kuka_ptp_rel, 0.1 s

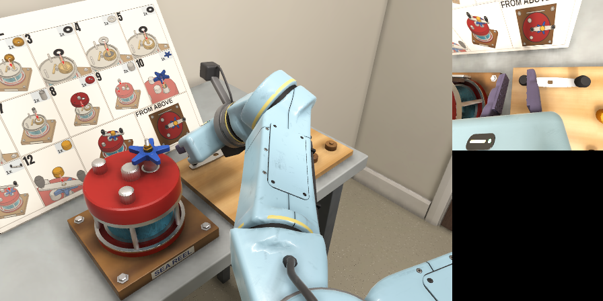R joints -77 94 -93 125 116 79 92, 587 200 74, 80 13 -59, 16 -99 1, 32. Torso joints 473. Camera 137 515 449, 62 -52 -59, -65 -76 -1

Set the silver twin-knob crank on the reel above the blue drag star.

PTP_REL {A1 0.00, A2 1.15, A3 0.44, A4 -0.10, A5 1.01, A6 0.09, A7 0.32}
